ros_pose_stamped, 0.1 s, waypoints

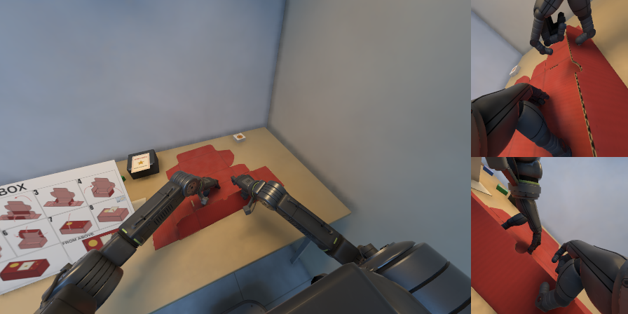R 490 -198 838, 33 8 -94, 91 22 34, 26, tips 13 14 90, 13 67 91, 5 37 63, -8 34 56, -18 33 50. L 542 -95 794, 2 0 -100, -55 84 -1, 81, tips 12 10 103, 18 -89 104, 2 -87 105, -11 -90 102, -24 -88 86. Base. Head -23 43. Camera 126 -32 1389, 68 -29 -68, -39 -92 0
right_pose: {position: {x: 0.4897, y: -0.1976, z: 0.8383}, orientation: {x: 0.610, y: 0.773, z: 0.138, w: 0.108}}
right_gripper: {position: 0.0257}
right_thumb: {thumb_x: 0.0132, thumb_y: 0.0139, thumb_z: 0.0897}
right_index: {index_x: 0.0130, index_y: 0.0675, index_z: 0.0914}
right_middle: {middle_x: 0.0053, middle_y: 0.0369, middle_z: 0.0625}
right_ring: {ring_x: -0.0083, ring_y: 0.0338, ring_z: 0.0556}
right_little: {little_x: -0.0178, little_y: 0.0329, little_z: 0.0503}
left_pose: {position: {x: 0.5421, y: -0.0953, z: 0.7943}, orientation: {x: -0.287, y: 0.958, z: -0.002, w: 0.009}}
left_gripper: {position: 0.0806}
left_thumb: {thumb_x: 0.0123, thumb_y: 0.0101, thumb_z: 0.1030}
left_index: {index_x: 0.0175, index_y: -0.0890, index_z: 0.1043}
left_middle: {middle_x: 0.0019, middle_y: -0.0868, middle_z: 0.1054}
left_ring: {ring_x: -0.0106, ring_y: -0.0900, ring_z: 0.1022}
left_little: {little_x: -0.0237, little_y: -0.0879, little_z: 0.0857}
base: {forward: 0.0000, left: 0.0000, turn_left: 0.000}
head: {pan: -0.401, tilt: 0.742}

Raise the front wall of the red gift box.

right_pose: {position: {x: 0.5107, y: -0.1971, z: 0.8228}, orientation: {x: 0.615, y: 0.778, z: 0.103, w: 0.079}}
right_gripper: {position: 0.0263}
right_thumb: {thumb_x: 0.0123, thumb_y: 0.0129, thumb_z: 0.0897}
right_index: {index_x: 0.0129, index_y: 0.0674, index_z: 0.0916}
right_middle: {middle_x: 0.0045, middle_y: 0.0369, middle_z: 0.0627}
right_ring: {ring_x: -0.0084, ring_y: 0.0341, ring_z: 0.0559}
right_little: {little_x: -0.0172, little_y: 0.0330, little_z: 0.0503}
left_pose: {position: {x: 0.5367, y: -0.0924, z: 0.7793}, orientation: {x: -0.284, y: 0.958, z: 0.026, w: -0.006}}
left_gripper: {position: 0.0703}
left_thumb: {thumb_x: 0.0124, thumb_y: 0.0103, thumb_z: 0.1033}
left_index: {index_x: 0.0177, index_y: -0.0891, index_z: 0.1042}
left_middle: {middle_x: 0.0074, middle_y: -0.0667, middle_z: 0.1080}
left_ring: {ring_x: -0.0105, ring_y: -0.0901, ring_z: 0.1021}
base: {forward: -0.0002, left: -0.0001, turn_left: 0.000}
